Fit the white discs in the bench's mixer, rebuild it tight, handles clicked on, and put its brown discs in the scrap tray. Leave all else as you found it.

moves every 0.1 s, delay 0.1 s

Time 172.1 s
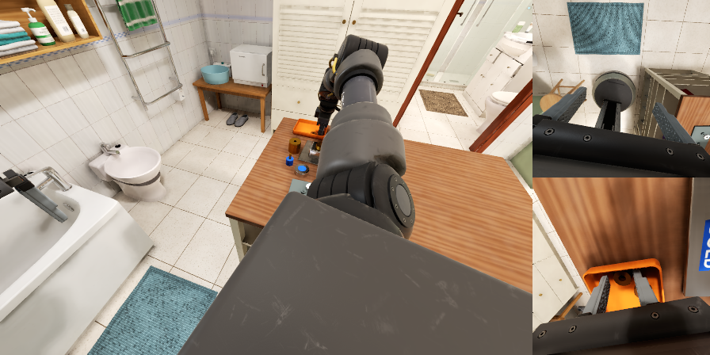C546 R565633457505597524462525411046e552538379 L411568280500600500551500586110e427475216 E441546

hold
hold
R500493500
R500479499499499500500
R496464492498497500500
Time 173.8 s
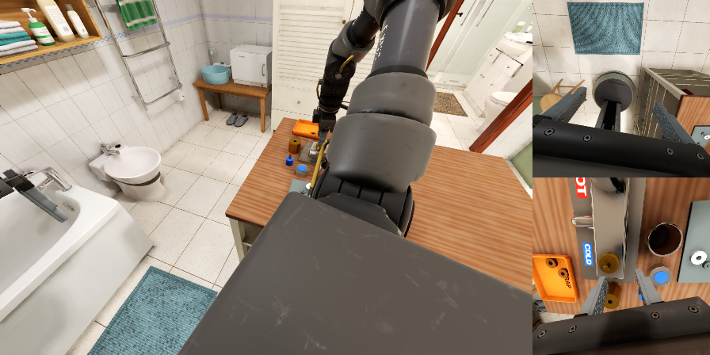C546 R548612400502600509489510401046e555492355 L411568280500600500551500586110e427475216 E441546

R482508443495493501500
R482511442495493501500e511497493
R483513443495493501500e512502497
R485514450496493501500e507506502
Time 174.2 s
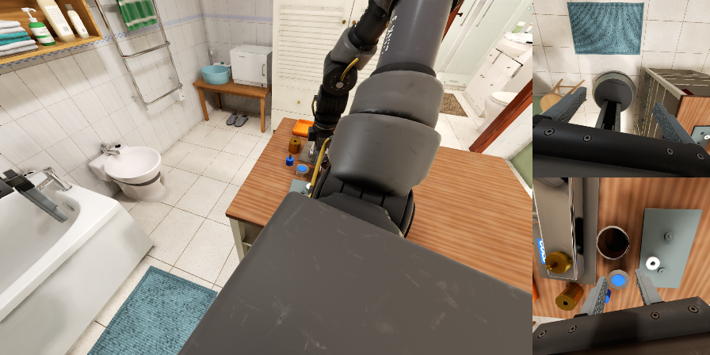C546 R542616378500600504498504400046e558490352 L411569280500600500551500586110e427475216 E441546

R489515461496494500500e501508507
R492513476e500509508
R496507489e499505505
R499502497e500501502
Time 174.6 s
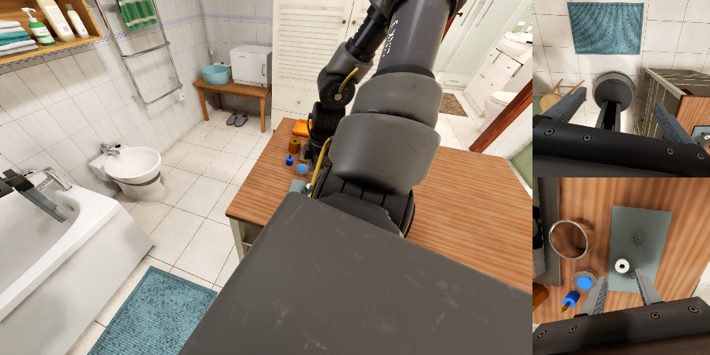C546 R538620366500600501503500400046e558492354 L411568280500600500551500586110e427475216 E441546

hold
hold
R500513500
R500526501
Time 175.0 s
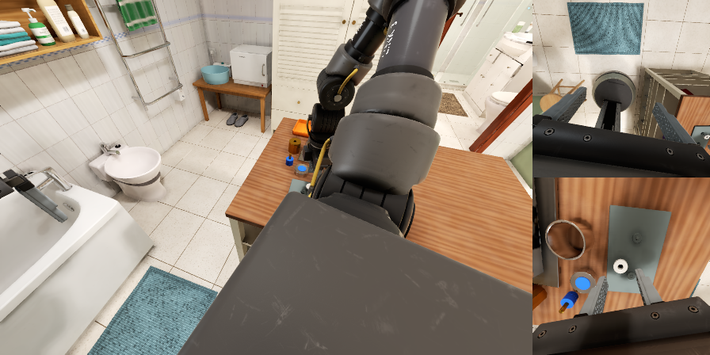C546 R538624367500600500503500400046e558494356 L411569280500600500551500586110e427475217 E441546

R501534501
R501532502
R500520500
hold
